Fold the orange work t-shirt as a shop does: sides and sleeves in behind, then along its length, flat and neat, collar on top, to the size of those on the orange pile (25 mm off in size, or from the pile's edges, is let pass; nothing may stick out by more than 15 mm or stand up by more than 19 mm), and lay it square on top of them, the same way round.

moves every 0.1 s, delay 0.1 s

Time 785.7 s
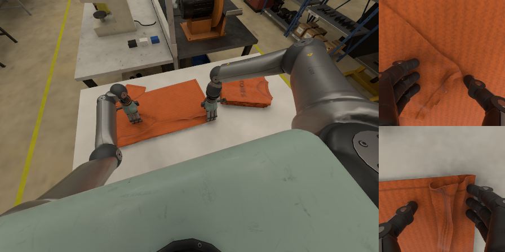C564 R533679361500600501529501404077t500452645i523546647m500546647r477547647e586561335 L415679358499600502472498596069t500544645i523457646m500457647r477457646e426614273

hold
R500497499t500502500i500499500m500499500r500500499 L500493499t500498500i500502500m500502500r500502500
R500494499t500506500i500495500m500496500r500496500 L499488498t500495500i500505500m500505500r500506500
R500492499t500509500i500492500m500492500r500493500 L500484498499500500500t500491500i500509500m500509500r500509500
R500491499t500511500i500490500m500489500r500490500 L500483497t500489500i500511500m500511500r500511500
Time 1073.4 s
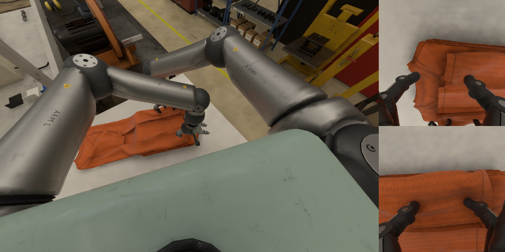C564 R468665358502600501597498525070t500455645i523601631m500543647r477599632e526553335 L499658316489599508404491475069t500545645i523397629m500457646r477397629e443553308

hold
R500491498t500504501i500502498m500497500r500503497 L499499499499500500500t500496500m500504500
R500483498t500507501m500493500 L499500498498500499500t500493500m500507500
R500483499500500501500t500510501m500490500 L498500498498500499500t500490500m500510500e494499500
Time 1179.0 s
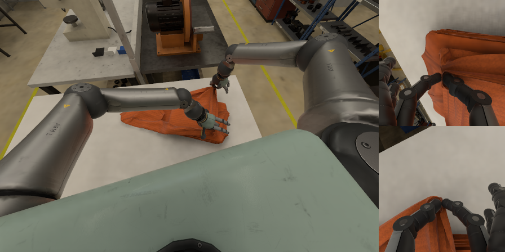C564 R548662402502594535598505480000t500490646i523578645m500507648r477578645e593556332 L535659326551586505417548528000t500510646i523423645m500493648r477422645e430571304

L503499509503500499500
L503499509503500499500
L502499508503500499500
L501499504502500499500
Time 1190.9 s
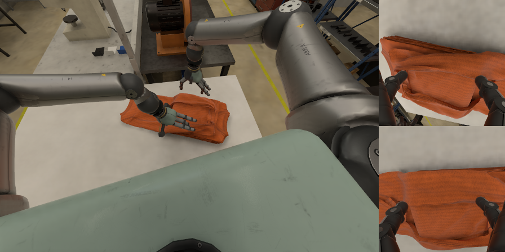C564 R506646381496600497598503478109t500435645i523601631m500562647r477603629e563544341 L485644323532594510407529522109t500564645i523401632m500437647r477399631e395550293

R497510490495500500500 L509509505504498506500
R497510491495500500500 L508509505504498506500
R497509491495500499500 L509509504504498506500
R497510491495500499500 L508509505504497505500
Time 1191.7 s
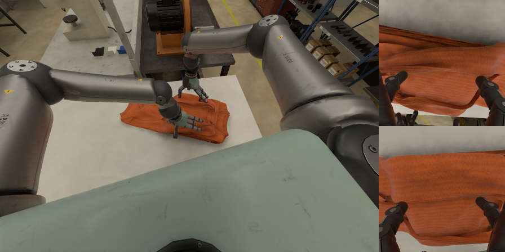C564 R503655374497598483598499478110t500435645i523601631m500562647r477603629e556550341 L492654329515596522402511518110t500565645i523401632m500437647r477399630e414553303

R499510497497499501500 L505512503503498505500
R500510497 L503513500
R500510498 L501512499502499502500
R499509499 L500511499
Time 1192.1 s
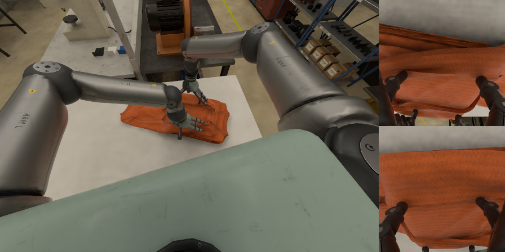C564 R503660372496598479598499479110t500435645i523601631m500562647r477603629e552554340 L493659330508596526401504516110t500565645i523401632m500437647r477399630e422556305

R499508498 L499511499
R499504496 L499507500
R499500495499500500500 L500501502
R499499494 L501499504501501500500
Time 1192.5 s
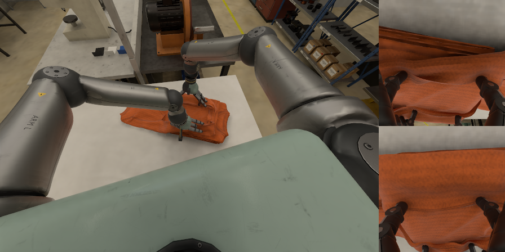C564 R503663372496598479598499479110t500435645i523601631m500562647r477603629e552556340 L494663331507596527401503516110t500565645i523401632m500437647r477399630e424559305

R499499493499500500500 L501499504
R499499492498500500500 L501499503
R498499492 L501499503501501499500
R498499491498500500500 L501499504
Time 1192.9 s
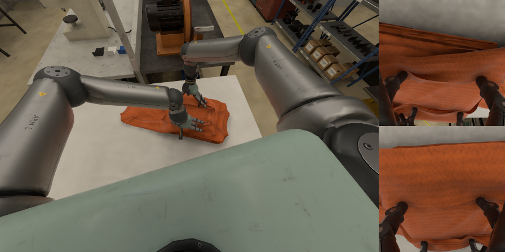C564 R502663369496597476598498479110t500435645i523601631m500562647r477603629e552557340 L494663333508596528402503517110t500565645i523401632m500437647r477399630e424559305

R498499491498500501500 L500499503501500500500
R498499491498500501500m500501500 L501499503501500500500
R499499492 L501499503501501500500
R499499492498500500500 L501500503
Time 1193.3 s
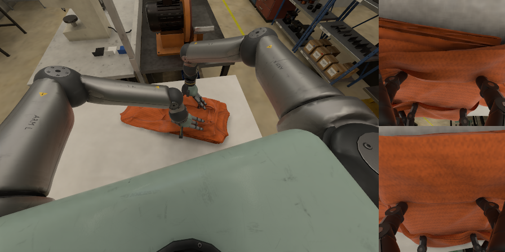C564 R501663366496596474598499479110t500435645i523601631m500563647r477603629e552557340 L495663335508595529402503518110t500565645i523401632m500437647r477399630e424559305

R499499493 L500499503501501500500
R498499493499500500500 L500499503
R499498494499501500500 L500499504
R500493496 L501499502501501500500
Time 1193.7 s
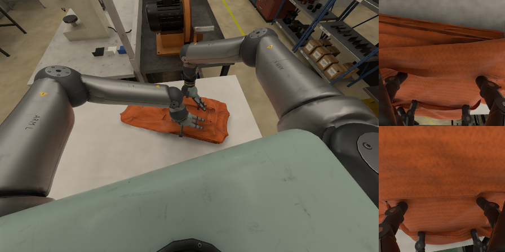C564 R501663364495596472598498479111t500435645i523601631m500563647r477603629e553557340 L495663337509595529402503519110t500565645i523401632m500437647r477399630e425559305

R500486499 L501499501502501500500
R500482500 L500499501502501500500
R499481501502499500500 L500499501502502500500
R498482506505500500500 L500499501502502500500
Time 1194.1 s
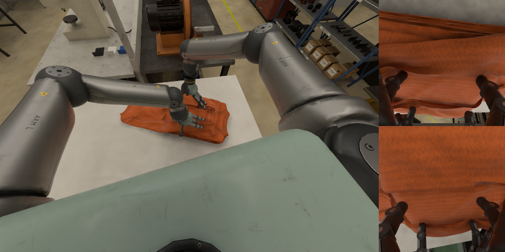C564 R501657364495596473598499479111t500435645i523601631m500563647r477603629e555553341 L495663338509594532402502521110t500565645i523401632m500437647r477399630e425559305

R497483511507500499500 L500499501502501500500
R495484516507500499500 L500500502
R492484519508500499500 L500500504
R492486519508500499500 L500499505
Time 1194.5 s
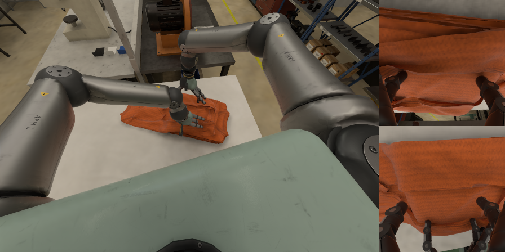C564 R499651371496598482598500478111t500435645i523601631m500563647r477603629e555549341 L496663340509594533403502522110t500565645i523401632m500437647r477399630e425559305

R492487518508500499500 L501499505
R491487516508500500500 L502499505e504498501
R491489515508500500500 L502499505e504498501
R490490515508500500500 L501499504e504498501
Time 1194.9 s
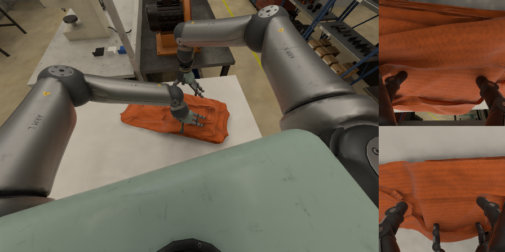C564 R496646379497600493598501478111t500435645i523601631m500563647r477603629e552546341 L496664342510594533403502522110t500565645i523401632m500437647r477399630e426559305

R489492514507501500500 L500499503e504499501
R490493512506501500500e485496499 L500499503e502500501
R492494510505500500500 L500499502e502501500
R494496505 Le502501500
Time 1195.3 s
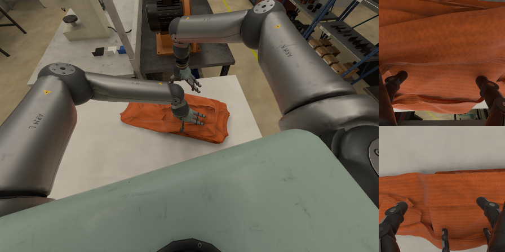C564 R491642386497600503598504478111t500435645i523601631m500563647r477603629e548543340 L497663344509594533402502522110t500565645i523401632m500437647r477399630e428558306

hold
hold
hold
hold
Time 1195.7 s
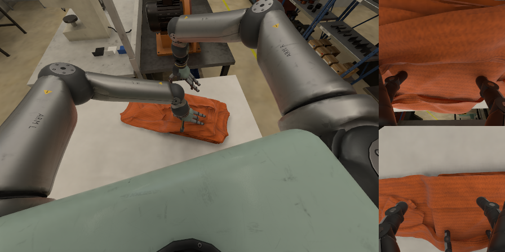C564 R491642387497600504598504478111t500435645i523601631m500563647r477603629e547543340 L497663344509594533402502522110t500565645i523401632m500437647r477399630e428557306

R502501497499500500500t500502500i500502498m500499500 L499495498499500500500t500497500i500497497m500501500r500499499
R505504495498500500500t500505500m500495500 L499490497t500493500m500504500
R507505494497500499500t500509500m500492500 L498488497498500501500t500494500m500508500
R507506493497500499500t500505500i500502498m500499500 L497489496498500501500m500504500r500498498
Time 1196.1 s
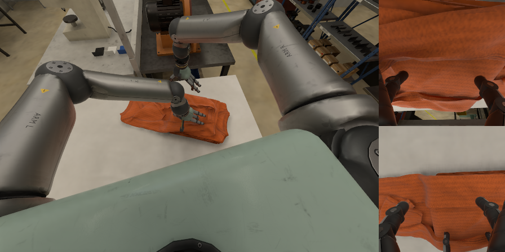C564 R493644386497600501598503478102t500439645i523600631m500559647r477603629e548544340 L496660344509595531403502522102t500560645i523401633m500441647r477400631e427556306

R506507493497500500500t500503500i500501499m500494501r500499501 L497492495498500501500m500504500
R507508493496500500500t500496500i500502498m500499500r500499500 L495495493497500501500m500504500
R507509493496500500500t500500499m500496499 L495496490496500501500t500498500
R506510493496500500500t500503499i500503497m500497499r500501499 L493497487496500501500t500497500
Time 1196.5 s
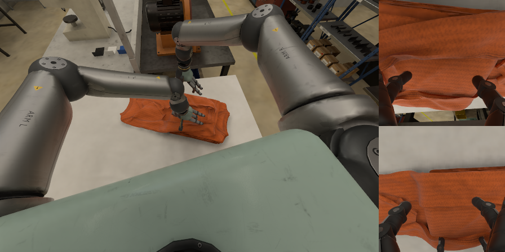C564 R495647383498600496598502478098t500440646i523600632m500556647r477601631e549545340 L495658342508596528402502522096t500559645i523401633m500445647r477400631e426554306

R505510494496500499500t500505500 L491497485496500501500t500499500m500502500
R505510494495500499500t500501500m500498500 L491497484496500500500t500495501i500497498m500509500r500499499
R504511494495500500500t500505501i500502498m500490501r500501499 L491497483496500500500t500498500i500496496m500501500r500497498
R504511495496500500500t500500499i500503497m500500501r500502498 L492498484496500501500t500496500i500497497m500504500r500498498
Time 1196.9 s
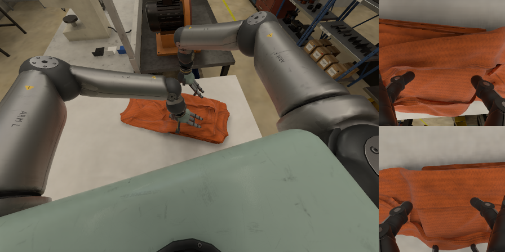C564 R498652381498599489597499478092t500443645i523599632m500553646r477601631e548548340 L491657335507597522402502522088t500556645i523400632m500451647r477400632e423553305

R505511495t500501500m500500501 L494499486496500501500t500499500i500497498m500496500r500497497
R505512495t500501500m500504500 L495500488497500501500
R503511496t500501500m500502499r500504497 L497504491r500499499
R502511496 L498509493
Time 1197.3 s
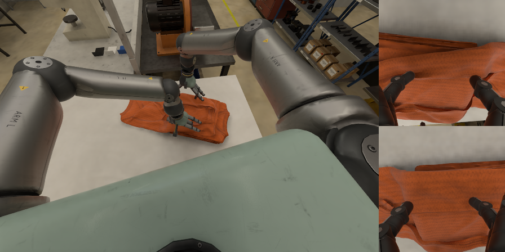C564 R500657380498599487598499478090t500444645i523598633m500552647r477600631e547552340 L489657330506598517402502522089t500555645i523397629m500448647r477397629e421553305

R501511497r500502498 L499512495
R500510499 L499511498
R499508499 L500510499
R500507498 L500508499
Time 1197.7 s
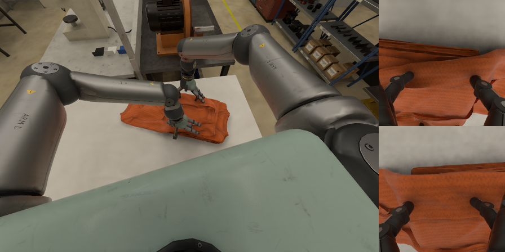C564 R500662379498599487598499478090t500445645i523598633m500553647r477603629e546555340 L489662329506598517402502522090t500555645i523399630m500447647r477397629e421556305

R500504497499500500500 L500505500
R500500496 L500501502
R499500495 L501500503501501500500
R499500495 L501500504
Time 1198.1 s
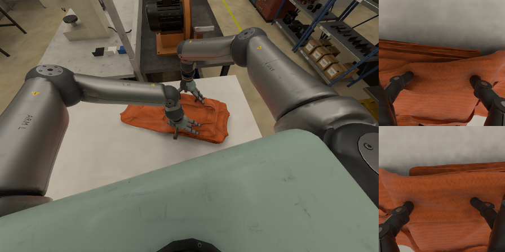C564 R500664379498599486598499478090t500445645i523598633m500553646r477603629e545557340 L489664330506598517403502522090t500555645i523399630m500447647r477397629e422558305

R499499494499500500500 L501500505
R499499494 L501500505501500500500
R499499494499500500500 L501500505501501500500
R499499494 L501499505501501500500
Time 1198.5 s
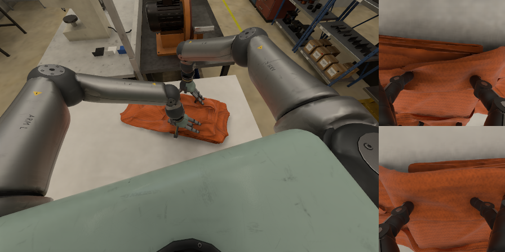C564 R499664377498599484598498478090t500445645i523598633m500553646r477603629e546557340 L489664332506598518403501523090t500555645i523399630m500447647r477397629e423558305

R499499493499499501500 L501499505501501499500t500500499
R499499493 L502500505502501499500
R499499494499500500500 L501500505m500499499
R499500494 L501499504t500501500
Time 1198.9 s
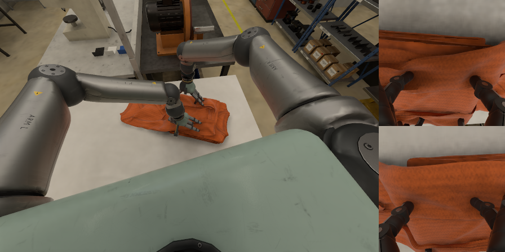C564 R499664375497599483598499479090t500445645i523598633m500553646r477603629e547556340 L490664335506598520403501525089t500554644i523399630m500447647r477397629e423558305

R499500494499500500500 L501499504501501500500
R500499495499500500500 L501499504
R500499495499500500500 L501499504501500500500e503497501
L501499503501500500500
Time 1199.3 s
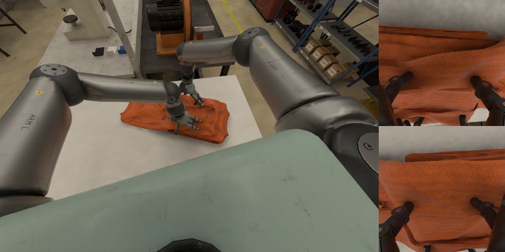C564 R499664373497598482598499479090t500445645i523598633m500553646r477603629e547557340 L491664337507598521403501525091t500555644i523399630m500447646r477397629e424558305

R500499497t500501500 Lm500500501
Lt500499501
hold
hold
R500494499 L500500500
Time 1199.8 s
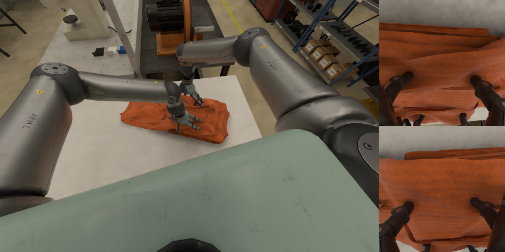C564 R498664373497598482598499479090t500445645i523598633m500553646r477603629e548557340 L491664338506597521403501525091t500555645i523399630m500447647r477397629e424557305

R501488499502500501500 L501500502501500500500
R502485499 L501500503t500499500
R504487499502501501500 L501500503501500500500m500501500
R505491500503501500500t500499500 L502500504
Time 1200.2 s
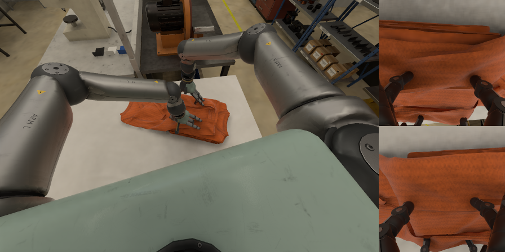C564 R499660373496599483598500479090t500446645i523598633m500553646r477603629e551554340 L491664339506597522403501525091t500555645i523399630m500447647r477397629e425557305

R507495500 L502500504501500499500
R511496500502500500500 L502499504
R515496499502500500500 L501499504501500500500
R519496499502500500500 L501500504501500500500
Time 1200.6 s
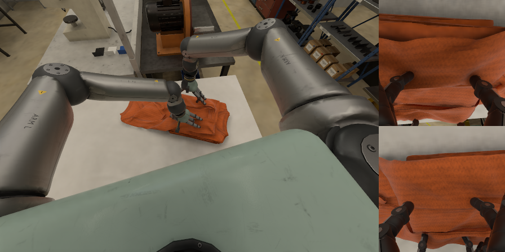C564 R502658373496599487598501478090t500445645i523598633m500553646r477603629e556552341 L492664341507597523403501525089t500554645i523399630m500448647r477397629e425557305

R522497500503500500500 L501500503502500500500
R523497500503500500500 L501500503m500499500
R523497500502500500500 L501499502
R523498500502500500500 L500494500500500499500
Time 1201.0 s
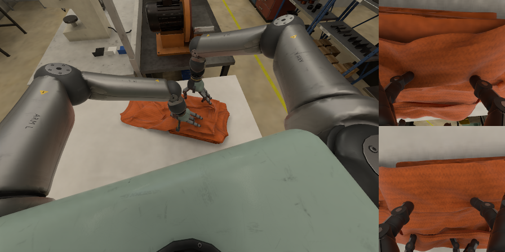C564 R511657374496599491598502478090t500445645i523598633m500553646r477603629e566550340 L492664343507597525403500526089t500554645i523399630m500448647r477397629e426557306

R522499500502500500500 L499488499499500499500
R518499500502500500500 L498486498
R516499500502500500500 L497487498499500499500
R513501500502500500500 L495490498498500499500
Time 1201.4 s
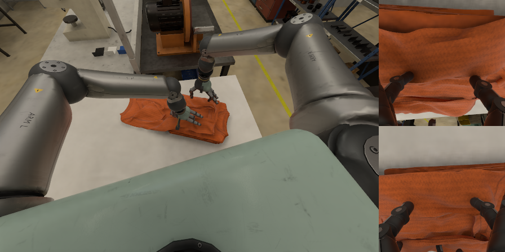C564 R521657374496600494597503478090t500445645i523598633m500553646r477603629e577549338 L492660343508597524403502526089t500554645i523399630m500447647r477397629e424555305

R509504500 L493492497497500498500
R505509500 L491493497497500498500
R502512499 L487494497497500498500
R500513499 L483494496496500498500
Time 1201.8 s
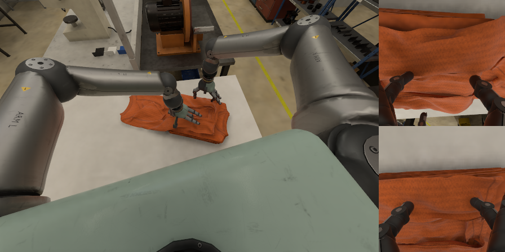C564 R525659375496600495597503478090t500445645i523598633m500553646r477603629e578550338 L490657342510597520403505526089t500554645i523399630m500447647r477397629e420553305

R500511498 L480495495496500497500
R500505496 L479495495496500497500e480495493
R500501493 L477495496496500498500e481495493
R500499492 L476496496496500498500e481496492
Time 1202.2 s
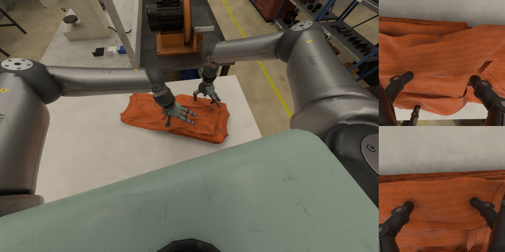C564 R525664375496600495598503478090t500445645i523598633m500553646r477603629e578552338 L482655341514598515404510525090t500554645i523399630m500447647r477397629e412552302

R500499491 L474497495496499498500
R500499490 L475497497497499497500
R500501489 L476499497496500497500
R500499489m500501501 L477499498497500498500
